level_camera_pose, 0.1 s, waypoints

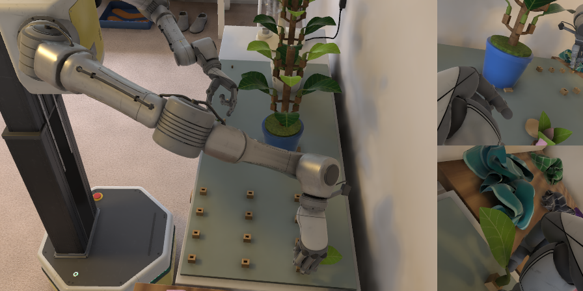R 190 953 599, -26 97 0, 6 1 -100, 14, tips 15 29 134, 16 72 136, 7 47 80, -11 43 71. L -11 924 1153, -25 58 -78, -95 0 30, 32, tips 13 -17 134, 17 -85 136, 6 -47 80, -11 -43 71. Base. Camera 998, -1 68 73, 100 1 0
R548738400474597500506501400014t500500500i500500500m500500500r500500500 L497731538475558422405500530032t500500500i500500500m500500500r500500500 B500500500

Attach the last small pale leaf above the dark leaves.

R548739400474597500506501400005t501505500i501490500 L497731538475558422405500531033t500501500m501501498 B500499500
